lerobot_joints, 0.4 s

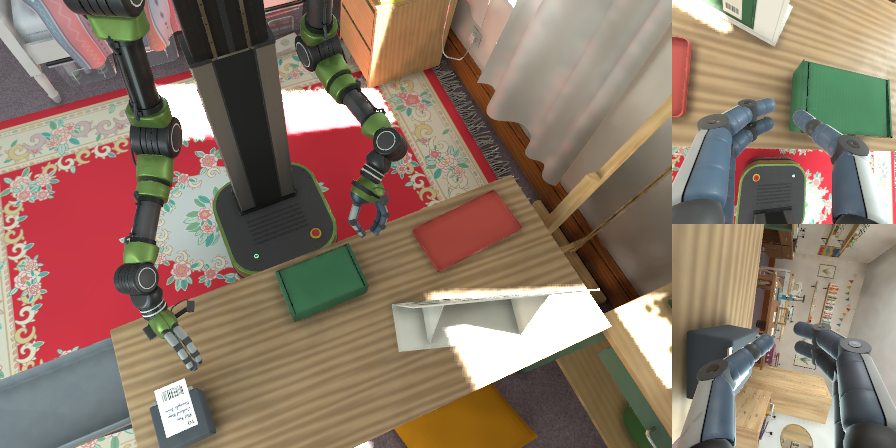R joints 27 7 75 29 -47 -65, 656 -366 1011, 95 29 -15, 7 26 96, 21, tips 0 -20 145, 12 19 147, -12 18 147. L joints 9 -13 104 60 -72 60, 504 161 998, 59 -18 -79, -1 -98 21, 19, tips 0 19 146, 12 -18 146, -12 -18 146. Torso joints 815. Base. Camera 961 -149 2198, -38 18 -91, 40 92 1
{"right_j1.pos": 27.4, "right_j2.pos": 6.7, "right_j3.pos": 75.0, "right_j4.pos": 29.5, "right_j5.pos": -47.2, "right_j6.pos": -64.8, "right_grip.pos": 17, "right_thumb_x.pos": 0.0, "right_thumb_y.pos": -19.9, "right_thumb_z.pos": 145.3, "right_index_x.pos": 11.5, "right_index_y.pos": 18.7, "right_index_z.pos": 146.6, "right_middle_x.pos": -11.5, "right_middle_y.pos": 18.5, "right_middle_z.pos": 146.7, "left_j1.pos": 9.5, "left_j2.pos": -12.8, "left_j3.pos": 103.6, "left_j4.pos": 60.2, "left_j5.pos": -72.2, "left_j6.pos": 59.8, "left_grip.pos": 15, "left_thumb_x.pos": 0.0, "left_thumb_y.pos": 18.6, "left_thumb_z.pos": 145.6, "left_index_x.pos": 11.5, "left_index_y.pos": -17.5, "left_index_z.pos": 146.0, "left_middle_x.pos": -11.5, "left_middle_y.pos": -18.1, "left_middle_z.pos": 146.3, "t1.pos": 815.1, "forward.pos": 0.0, "left.pos": 0.0, "turn_left.pos": 0.0}

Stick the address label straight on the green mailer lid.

{"right_j1.pos": 34.9, "right_j2.pos": 6.1, "right_j3.pos": 66.6, "right_j4.pos": 35.3, "right_j5.pos": -42.1, "right_j6.pos": -55.6, "right_grip.pos": 17, "right_thumb_x.pos": 0.0, "right_thumb_y.pos": -20.0, "right_thumb_z.pos": 145.1, "right_index_x.pos": 11.5, "right_index_y.pos": 19.0, "right_index_z.pos": 146.7, "right_middle_x.pos": -11.5, "right_middle_y.pos": 18.8, "right_middle_z.pos": 146.8, "left_j1.pos": 9.4, "left_j2.pos": -12.7, "left_j3.pos": 103.4, "left_j4.pos": 60.1, "left_j5.pos": -72.2, "left_j6.pos": 59.9, "left_grip.pos": 15, "left_thumb_x.pos": 0.0, "left_thumb_y.pos": 18.9, "left_thumb_z.pos": 145.7, "left_index_x.pos": 11.5, "left_index_y.pos": -17.3, "left_index_z.pos": 146.0, "left_middle_x.pos": -11.5, "left_middle_y.pos": -18.5, "left_middle_z.pos": 146.4, "t1.pos": 815.1, "forward.pos": -0.1, "left.pos": -0.1, "turn_left.pos": 0.0}
